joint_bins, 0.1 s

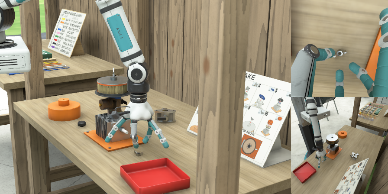R joints 27 54 103 0 23 -82, 507 -233 795, 0 0 -100, 58 82 0, 41, tips 0 -29 147, 104 -33 137, 17 23 147, -16 23 147, -107 -35 134. Torso joints 762. Base. Camera 31 -1671 1395, 32 91 -28, 94 -33 0

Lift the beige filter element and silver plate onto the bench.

128 119 132 128 132 131 101 128 125 128 129 128 128 130 130 128 126 130 128 128 128 128 128 128 128 128
